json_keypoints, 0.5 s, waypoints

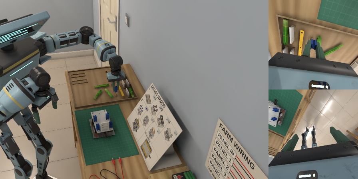R 458 -195 330, 0 0 -100, 0 -100 0, 110. L 488 442 81, 0 0 -100, -74 -67 0, 17. Base. Camera 1216 -944 1220, -32 74 -59, 91 42 5
{"right": {"points": [458.2, -195.4, 449.5, 458.4, -130.2, 329.7, 458.2, -260.2, 329.4]}, "left": {"points": [487.8, 442.6, 201.2, 474.6, 429.7, 81.2, 502.0, 454.6, 81.2]}, "base": [0.0, 0.0, 0.000]}

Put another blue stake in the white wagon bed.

{"right": {"points": [458.1, -195.9, 450.4, 458.4, -130.6, 330.5, 458.3, -260.6, 330.2]}, "left": {"points": [513.0, 310.5, 247.9, 506.0, 303.4, 127.9, 520.7, 317.0, 128.0]}}
